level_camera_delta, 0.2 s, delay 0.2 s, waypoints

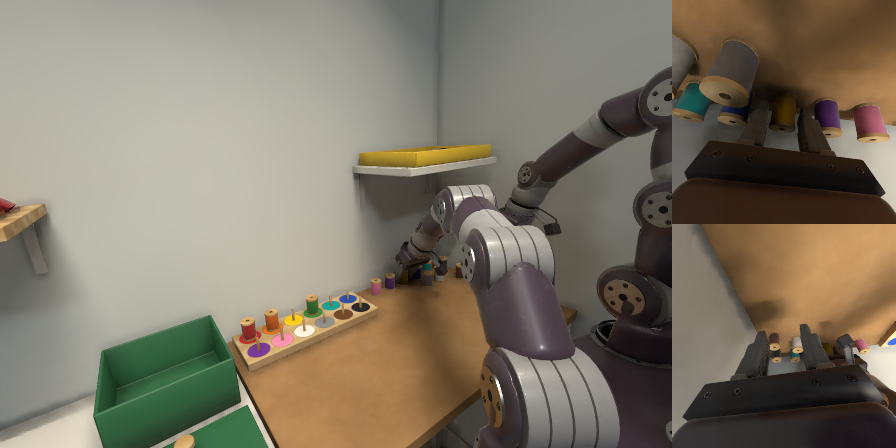R 415 312 782, -19 94 29, -82 1 -57, 44. L 184 419 912, -27 83 48, -87 0 -49, 41. Base. Camera 1246, -2 25 97, 100 7 0

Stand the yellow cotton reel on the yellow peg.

R500500500500500500500 L500500500500500500494 B500500500
